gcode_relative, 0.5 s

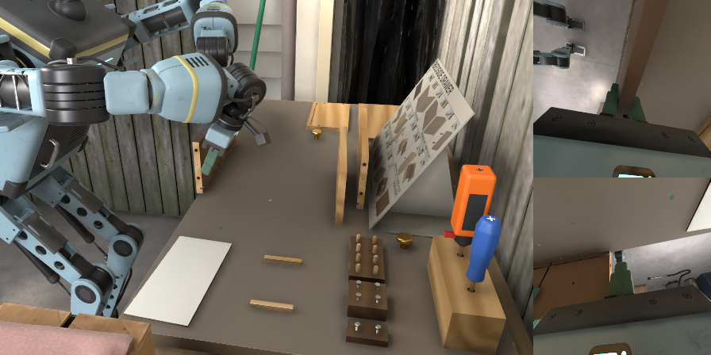R 512 -187 112, -42 1 -91, 1 -100 -2, 0. L 481 0 115, 0 0 -100, 100 -1 0, 15. Base. Camera 804 -1036 551, -16 87 -46, 98 18 0

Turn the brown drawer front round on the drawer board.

T1 G91 G1 X0.0 Y0.0 Z0.0 A0.0 B0.0 C0.0 S0.2
T2 G91 G1 X21.5 Y8.1 Z13.8 A0.2 B0.2 C-13.0 S1.0
